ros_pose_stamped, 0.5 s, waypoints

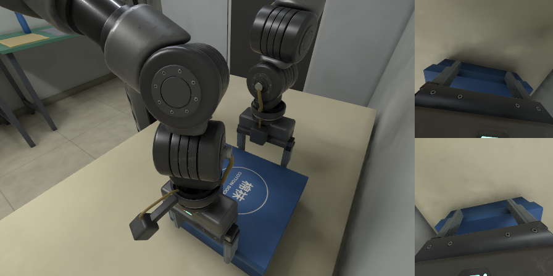R 621 -126 64, 1 0 -100, -90 -43 -1, 100. L 518 94 63, 1 1 -100, 90 43 2, 100. Base. Camera 801 -197 443, -70 35 -63, 48 88 -4
right_pose: {position: {x: 0.6211, y: -0.1262, z: 0.0643}, orientation: {x: -0.845, y: 0.535, z: -0.005, w: 0.002}}
right_gripper: {position: 0.1001}
left_pose: {position: {x: 0.5175, y: 0.0938, z: 0.0630}, orientation: {x: 0.535, y: 0.845, z: 0.009, w: 0.001}}
left_gripper: {position: 0.0998}
base: {forward: 0.0000, left: 0.0000, turn_left: 0.000}

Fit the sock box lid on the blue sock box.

right_pose: {position: {x: 0.6109, y: -0.1478, z: 0.1056}, orientation: {x: -0.845, y: 0.535, z: 0.000, w: 0.003}}
right_gripper: {position: 0.1000}
left_pose: {position: {x: 0.4860, y: 0.1184, z: 0.1049}, orientation: {x: 0.535, y: 0.845, z: 0.001, w: -0.001}}
